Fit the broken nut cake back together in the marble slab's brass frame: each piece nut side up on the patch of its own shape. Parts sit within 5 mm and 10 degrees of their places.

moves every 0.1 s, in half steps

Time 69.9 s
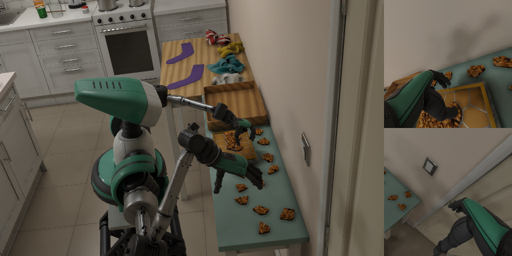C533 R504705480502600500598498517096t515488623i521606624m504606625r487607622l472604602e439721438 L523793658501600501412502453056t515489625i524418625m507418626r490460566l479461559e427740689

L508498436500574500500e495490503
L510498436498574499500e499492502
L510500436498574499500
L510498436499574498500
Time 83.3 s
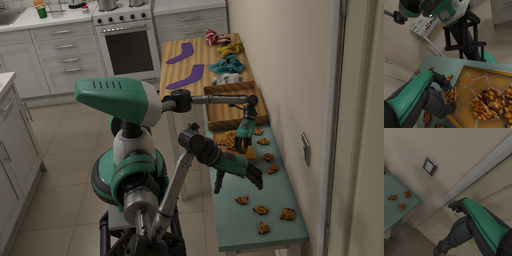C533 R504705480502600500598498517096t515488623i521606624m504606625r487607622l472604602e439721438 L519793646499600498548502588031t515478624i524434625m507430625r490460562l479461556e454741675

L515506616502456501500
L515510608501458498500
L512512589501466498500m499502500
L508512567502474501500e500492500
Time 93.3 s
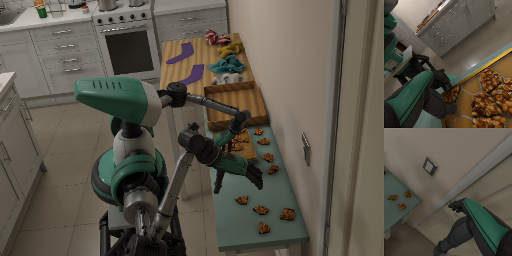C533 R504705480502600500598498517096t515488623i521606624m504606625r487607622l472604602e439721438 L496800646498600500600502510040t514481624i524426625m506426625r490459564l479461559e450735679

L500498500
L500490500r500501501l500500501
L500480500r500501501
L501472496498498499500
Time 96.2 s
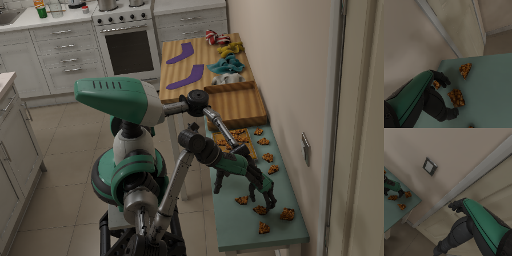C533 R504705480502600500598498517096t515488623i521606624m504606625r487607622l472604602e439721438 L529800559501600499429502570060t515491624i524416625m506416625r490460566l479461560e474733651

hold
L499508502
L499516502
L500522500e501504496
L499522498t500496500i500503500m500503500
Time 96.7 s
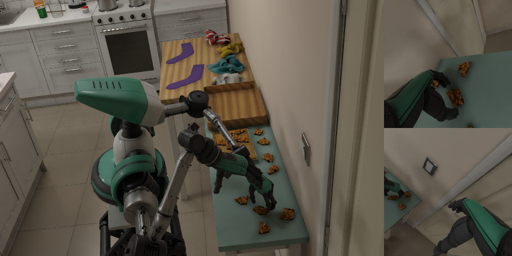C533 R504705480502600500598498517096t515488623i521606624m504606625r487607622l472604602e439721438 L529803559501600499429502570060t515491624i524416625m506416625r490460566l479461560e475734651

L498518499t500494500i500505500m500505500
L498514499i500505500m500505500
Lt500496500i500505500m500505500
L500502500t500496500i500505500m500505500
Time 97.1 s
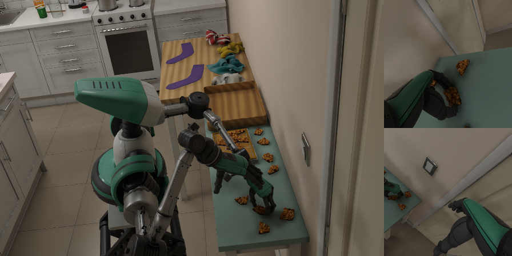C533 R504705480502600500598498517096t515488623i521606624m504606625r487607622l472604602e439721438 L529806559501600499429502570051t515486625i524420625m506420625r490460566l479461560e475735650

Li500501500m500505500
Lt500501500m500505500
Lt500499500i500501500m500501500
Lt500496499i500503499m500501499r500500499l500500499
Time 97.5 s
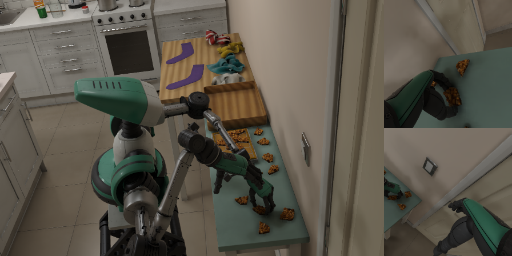C533 R504705480502600500598498517096t515488623i521606624m504606625r487607622l472604602e439721438 L529806559501600499429502570048t515486625i524422626m506425626r490460566l479461560e475735650

Lr500500497l500500497
Li500502500
L500496500m500502500r500500497
L500478500r500499498l501499498
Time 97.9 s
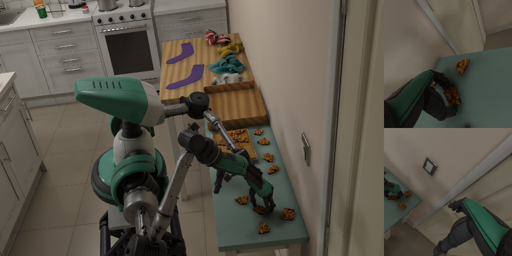C533 R504705480502600500598498517096t515488623i521606624m504606625r487607622l472604602e439721438 L529806559501600499429502570046t515485624i524422625m506425625r490460563l478461557e475735650

L499458502i499503500
L498446508
L495444517
L488456540
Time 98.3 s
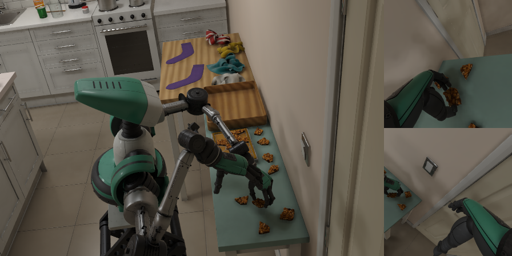C533 R504705480502600500598498517096t515488623i521606624m504606625r487607622l472604602e439721438 L529796561501600499429502570045t515485624i523423626m506425625r491459562l479460556e474730653

L481472567500498500500e466476559
L472488596e449482575
L468496613500498500500e432488587
L465500621e419492587
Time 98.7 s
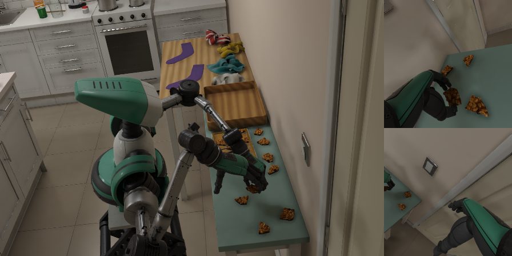C533 R505705480502600500598498517096t515488623i521606624m504606625r487607622l472604602e439721438 L524793579502600499428503569045t515484624i523424626m506426625r491459562l479460556e463727668

L463502623501498502500
L465500623501498502500
L465500623502496501500
L466500626
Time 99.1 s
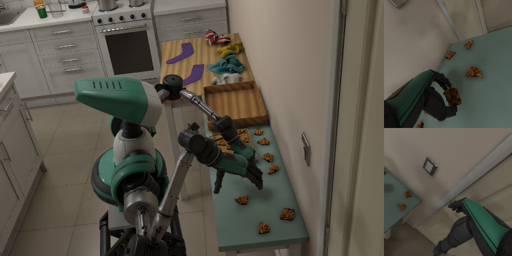C533 R504705480502600500598498517096t515488623i521606624m504606625r487607622l472604602e439721438 L516793604502600499427502568045t515484624i523424626m506426625r491459562l479460556e444726684

L466502626500498500500e396496543
L466502626499498502500
L465502623
L466506619501498502500
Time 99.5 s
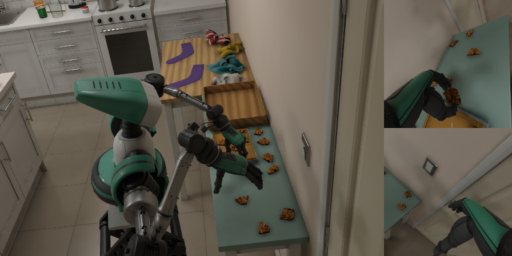C533 R504705480502600500598498517096t515488623i521606624m504606625r487607622l472604602e439721438 L509793630502600498426502567045t515484624i523424626m506426625r491459562l479460556e422727691

L470510612502496501500
L476514593
L480514569
L488512540
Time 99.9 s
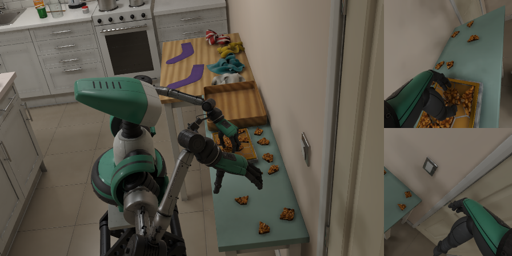C533 R504705480502600500598498517096t515488623i521606624m504606625r487607622l472604602e439721438 L503796650501600499425502566044t515484624i523424626m506426625r491459562l479460556e409727693

L496508522
hold
L499500502
hold
hold
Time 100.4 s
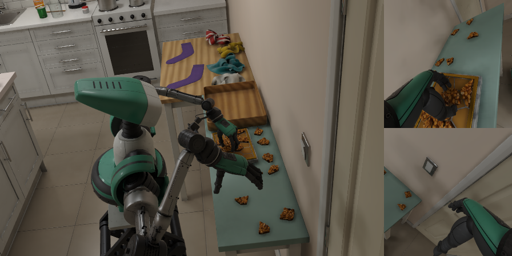C533 R504705480502600500598498517096t515488623i521606624m504606625r487607622l472604602e439721438 L503797653501600499425502566044t515484624i523424626m506426625r491459562l479460556e408728693

hold
L500504500500498500500
L500510500
L500514500
L500514500
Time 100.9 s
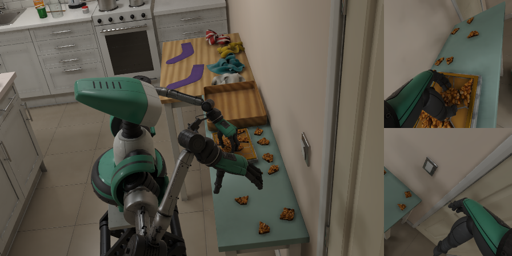C533 R504705480502600500598498517096t515488623i521606624m504606625r487607622l472604602e439721438 L503798653501600499424502565044t515484624i523424626m506426625r491459562l479460556e408728693

L499512502
L499512502t500497500i500501500
L498510499t500499500
L498506499t500501500i500499500m500499500
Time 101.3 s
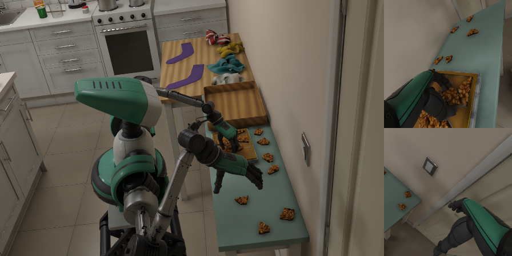C533 R504705480502600500598498517096t515488623i521606624m504606625r487607622l472604602e439721438 L503801653501600499424502565044t515484624i523424626m506426625r491459562l479460556e409728693

Lt500502500m500498500
Lt500502500i500497500m500497500
Lt500503500i500497500m500497500
Lt500504500i500495500m500494500r500500501l500500501
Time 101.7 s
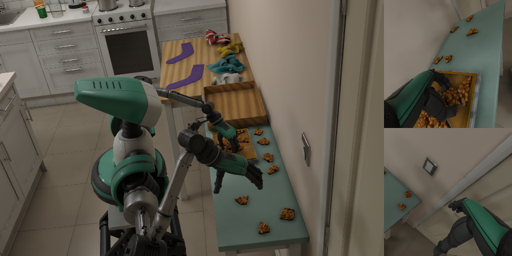C533 R504705480502600500598498517096t515488623i521606624m504606625r487607622l472604602e439721438 L503801653501600499424502565049t515486624i523421626m506423625r491459562l479460556e409728693

Lr500500502l500500502
Lt500501500m500496500
Lr499500502l500500502
Lr499500502
L500498500l500501501
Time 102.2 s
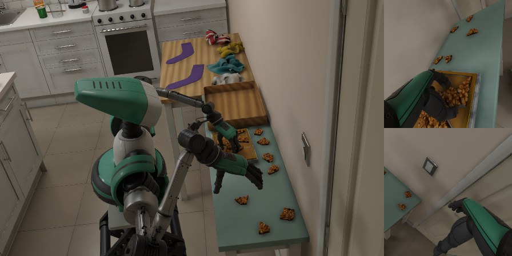C533 R504705480502600500598498517096t515488623i521606624m504606625r487607622l472604602e439721438 L503801653501600499424502565056t515489624i523418626m506418625r490459565l479460558e409728693

L500488500l500501501
L500474500r500501501
L504466495500502500500
L512464487500508500500t500498501i500502500m500502500
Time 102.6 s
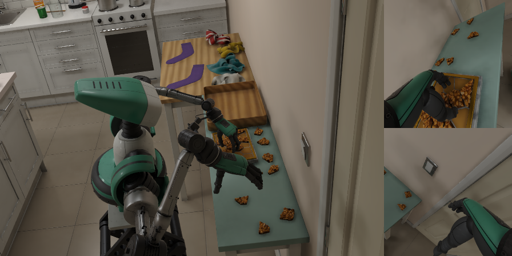C533 R504705480502600500598498517096t515488623i521606624m504606625r487607622l472604602e439721438 L503796652501600499425502566056t515489624i523418626m506418625r490460566l478461559e408728693

L529472465500520500500t501496501r500500499
L547484445500532500500t500499500r501500500e578492495
L564496421500546500500
L576502407500554500500r500500501
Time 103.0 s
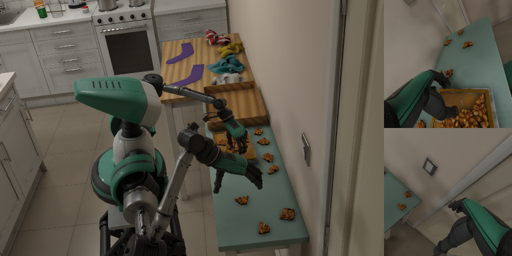C533 R504705480502600500598498517096t515488623i521606624m504606625r487607622l472604602e439721438 L514793639501600499445501584053t515487624i523419626m506419625r491460566l478461559e423726691

L578512402500556500500
L574518407501554498500
L562524422501544498500e606518441
L546526440501534498500e580516446
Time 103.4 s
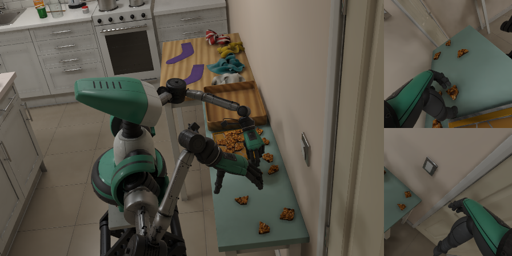C533 R505705480502600500598498517096t515488623i521606624m504606625r487607622l472604602e439721438 L528798622500600499478501597053t515487624i523419626m506419625r490460566l478461559e450730680

L528522466501520498500e548514464
L513516483498510499500e524510480
hold
hold
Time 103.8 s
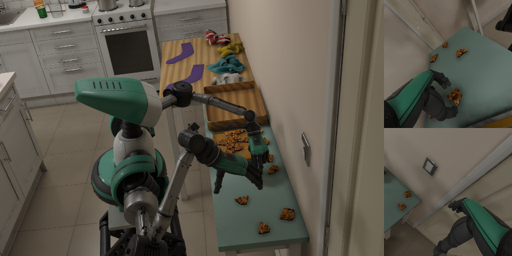C533 R504705480502600500598498517096t515488623i521606624m504606625r487607622l472604602e440722438 L531801618500600498485502599053t515487624i523419626m506419625r490460566l478461559e457732675

L500498500501500498500
L500500500
hold
hold
L499506502
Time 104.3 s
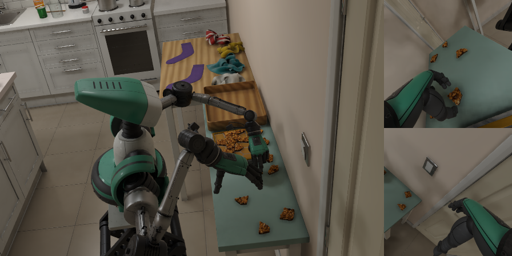C533 R504705480502600500598498517096t515488623i521606624m504606625r487607622l472604602e440721438 L531801618500600498485502599053t515487624i523419626m506419625r490460566l478461559e456732675

L501514502
L502522501
L500522500t500497500i500503500m500503500
L500518500t500495500i500505500m500505500
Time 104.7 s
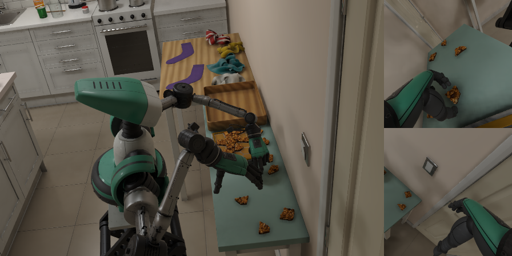C533 R504705480502600500598498517096t515488623i521606624m504606625r487607622l472604602e440721438 L531804618500600498485502599053t515487624i523419626m506420625r490460566l478461559e457734674

L500512500t500495500i500505500m500505500
L500506500t500496500i500505500m500505500
Lt500496500i500506500m500505500
Lt500496500i500506500m500505500
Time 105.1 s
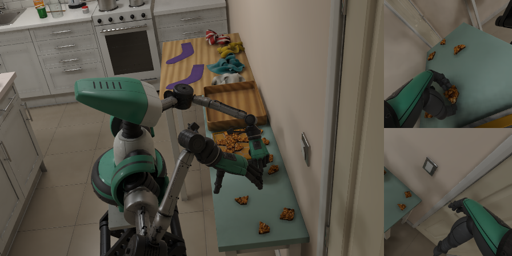C533 R504705480502600500598498517096t515488623i521606624m504606625r487607622l472604602e440721438 L531806618500600498485502599041t515482624i523426626m506427625r490460566l478461559e457735674

Lt500501500i500501500m500505500
Lt500499500i500502500m500501500
Lt501496499i500503499r500500498l501500499
Lr500500497l501500498
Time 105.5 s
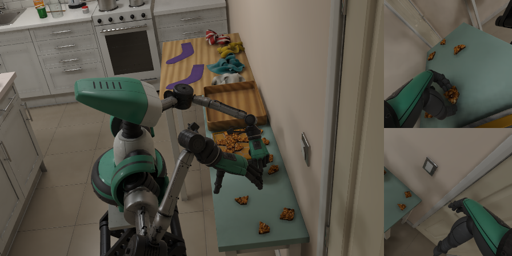C533 R504705480502600500598498517096t515488623i521606624m504606625r487607622l472604602e440721438 L531806618500600498485502599039t515483624i524428626m506429626r490460566l479461559e457735674

Lt501495499m500501499
L500496500m500502499r500499498l500500498
L500480500t500496500i500503500r500499498
L499460502l500499499
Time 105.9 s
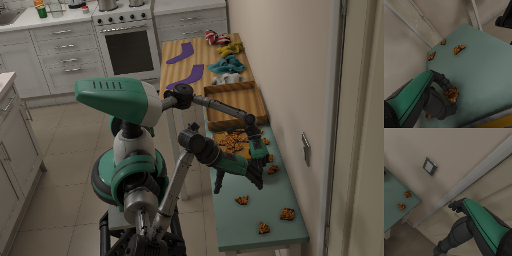C533 R504705480502600500598498517096t515488623i521606624m504606625r487607622l472604602e440721438 L531805618500600498485502599038t515481624i524428625m506429625r490459563l479461557e457735674

L498446506500496500500
L498444516500490500500
L495456540500476500500e467472528
L490474570499460502500e447474539
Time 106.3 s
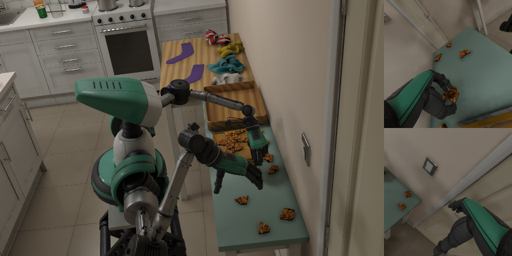C533 R505705480502600500598498517096t515488623i521606624m504606625r487607622l472604602e440721438 L531794622501600498477502597037t515481624i524429626m506429625r490459562l479460556e453730678

L487488598499444502500
L484496614500434500500
L482500622500428500500
L481498624500426500500
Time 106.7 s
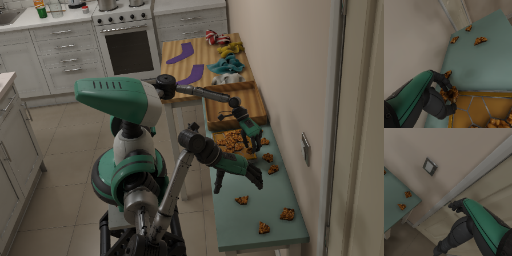C533 R504705480502600500598498517096t515488623i521606624m504606625r487607622l472604602e440721438 L528793645501600499436502577037t515481624i524429626m506429625r490459562l479460556e436727688

L483500624500426500500e423488524
L484502622500428500500
L485504616500430500500
L485510610499434502500
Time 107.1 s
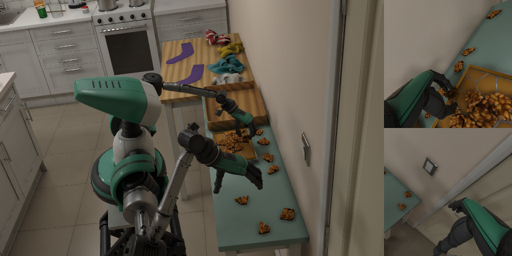C533 R504705480502600500598498517096t515488623i521606624m504606625r487607622l472604602e439721438 L524794670502600499406502534037t515481624i524429626m506429625r490459562l479460556e421726692

L488510592500446500500
L490512570500460500500
L494512542502474501500t501496500i499503499
L498508520502486501500
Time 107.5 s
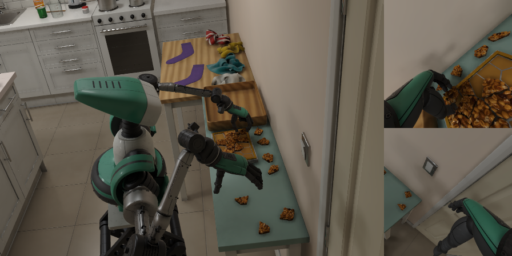C533 R504705480502600500598498517096t515488623i521606624m504606625r487607622l472604602e439721438 L522796686502600500400502504036t515480624i524429626m506429625r490459562l479460556e416726692

hold
L499500502
hold
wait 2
L499504498
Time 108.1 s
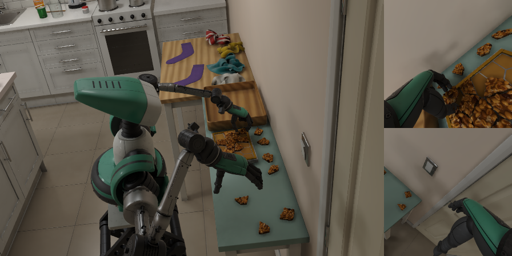C533 R504705480502600500598498517096t515488623i521606624m504606625r487607622l472604602e439721438 L522796687502600500400502501036t515480625i523429625m506430625r490459562l479460556e416726692

L497506495
L497508497
L498508499t500497500i500502500m500501500
L500506500t500499500i500501500
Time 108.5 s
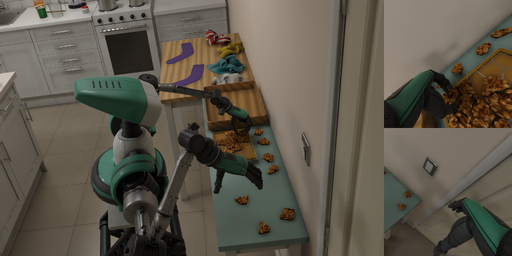C533 R504705480502600500598498517096t515488623i521606624m504606625r487607622l472604602e439721438 L522798686502600500400502502036t515480625i523429625m506430625r490459562l479460556e416727692

L500504500t500501500i500499500m500499500
Lt500501500i500499500m500498500
Lt500502500i500498500m500497500
Lt500503500i500497500m500497500
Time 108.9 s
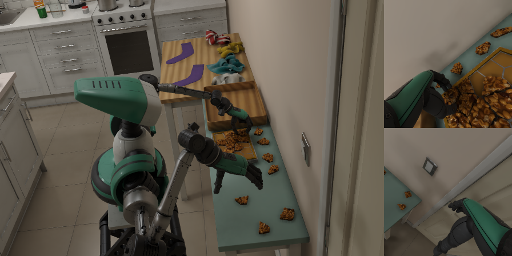C533 R504705480502600500598498517096t515488623i521606624m504606625r487607622l472604602e439721438 L522799686502600500400502502039t515482625i524428625m507428625r490459562l479460556e416727692

Lt500506500i500494500m500494500r500500501
Lt500504500r500500502l500500502
Lm500496500
Lt500499500r500500502
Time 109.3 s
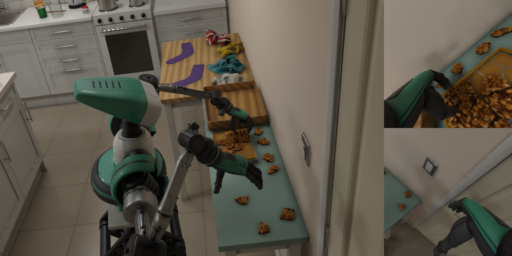C533 R504705480502600500598498517096t515488623i521606624m504606625r487607622l472604602e439721438 L522799686502600500400502502049t515486625i524422625m507422625r490459564l479460558e416727692

Lr500500502l500501501
L500498500
L500490500l500501501
L500482500
L504478495500498500500
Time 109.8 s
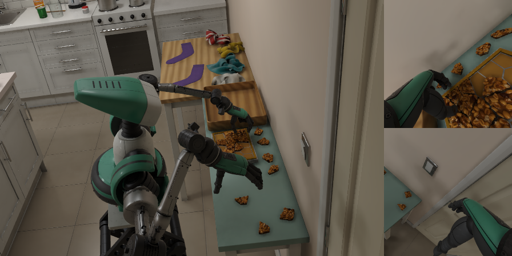C533 R504705480502600500598498517096t515488623i521606624m504606625r487607622l472604602e439721438 L522797686502600500400502502048t515485625i524422625m507422625r490459566l478461559e416726692

L508476488500494500500t500502500i500497500m500497500
L520480466500484500500t500504500i500496500m500496500
L532488445500476500500
L545496423499466502500e561488490
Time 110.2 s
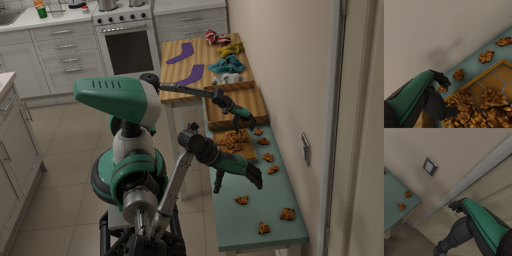C533 R504705480502600500598498517096t515488623i521606624m504606625r487607622l472604602e439721438 L525793682502600500400502494054t515487625i524419625m507419625r490459566l478461559e419726692

L553500409499460502500e584488482
L557500402500456500500e599490472
L557506402498454499500e605494461
L556510406498456499500
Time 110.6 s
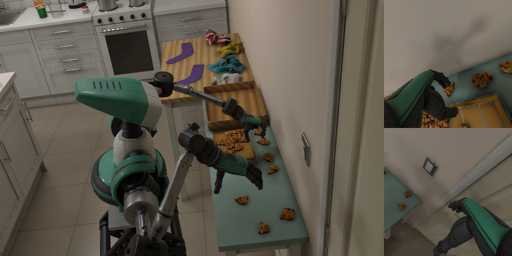C533 R505705480502600500598498517096t515488623i521606624m504606625r487607622l472604602e440721438 L537794661501600501408502462056t515489625i524418625m507418625r490459566l478461559e439724686

L551518410500458500500
L540528426500466500500
L532526445500474500500
L520522466500484500500
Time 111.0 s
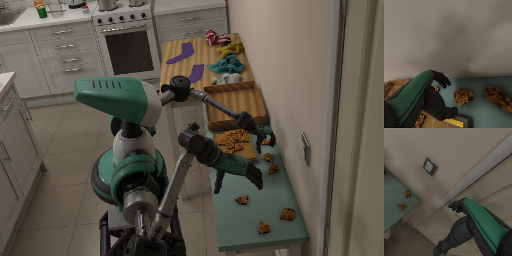C533 R505705480502600500598498517096t515488623i521606624m504606625r487607622l472604602e439721438 L546798645501600501420502440056t515489625i524418625m507418625r490459566l478461559e456726675

L509516484500492500500
L502508494
L500502500
hold
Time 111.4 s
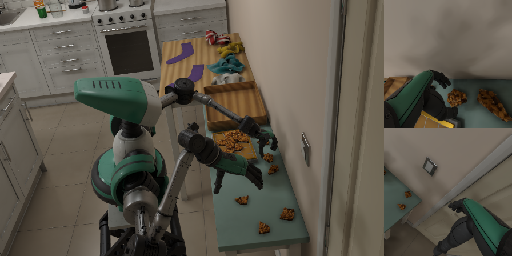C533 R504705480502600500598498517096t515488623i521606624m504606625r487607622l472604602e439721438 L548800643501600501422502437056t515489625i524418625m507418625r490459566l478461559e459728672

hold
hold
L500506500
L499514502
L500522500e503502497
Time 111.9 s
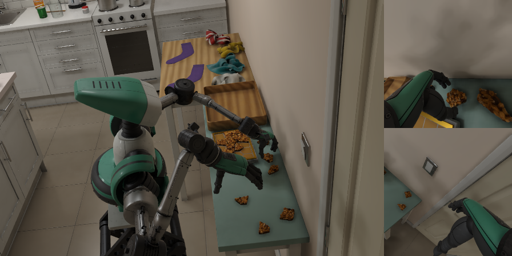C533 R504705480502600500598498517096t515488623i521606624m504606625r487607622l472604602e439721438 L548802643501600501422502437056t515489625i524418625m507418625r490459566l478461559e459728672

L500522500t500497500i500503500m500503500
L500518500t500494500i500505500m500505500
L498514499i500505500
Lt500496500i500505500m500505500
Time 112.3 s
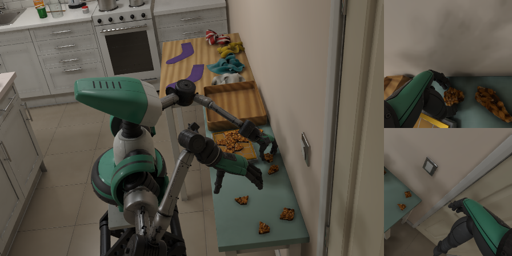C533 R504705480502600500598498517096t515488623i521606624m504606625r487607622l472604602e439721438 L548806643501600501422502437046t515484625i524423625m507422625r490459566l478461559e460729671

Lt500496500i500505500m500505500
Lt500496500i500505500m500505500
Lt500501500i500500499m500505500
Lm500505500
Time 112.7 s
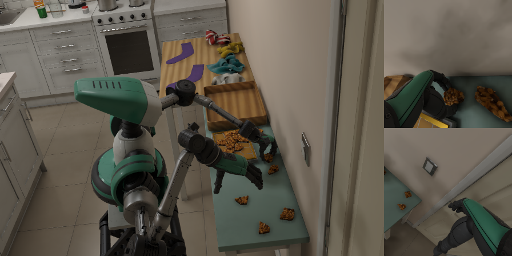C533 R504705480502600500598498517096t515488623i521606624m504606625r487607622l472604602e439721438 L547806643501600501422502437043t514484625i524425625m507427625r490459566l478461559e460729671

Lt501495499i500503500m500501500
Lt501493499m500499500r500500498l501500499
Lr500500497l501499498
L500496500m500500499
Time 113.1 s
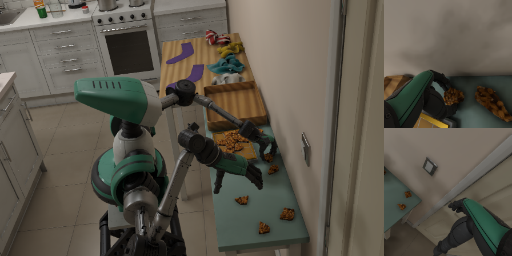C533 R504705480502600500598498517096t515488623i521606624m504606625r487607622l472604602e439721438 L547806643501600501422502437041t515482624i524425626m507427625r490459564l479460558e460729671

L500480500m500501499r500500498l500499498
L499462502
L491448502500502500500
L479444502500504500500
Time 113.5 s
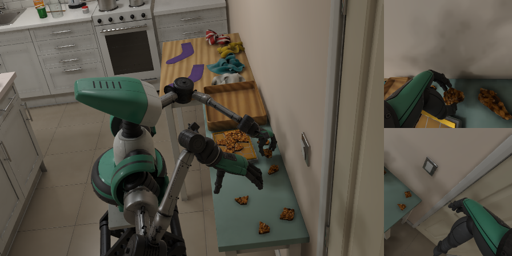C533 R505705480502600500598498517096t515488623i521606624m504606625r487607622l472604602e439721438 L547799643501600501422502437041t515482624i524425626m507427625r490459562l479460556e459727673

L452456507500506500500e462476533
L424474510500510500500t499497500r500500499e439482547
L398494515500514500500e415494557
L387506516499516502500e405502554
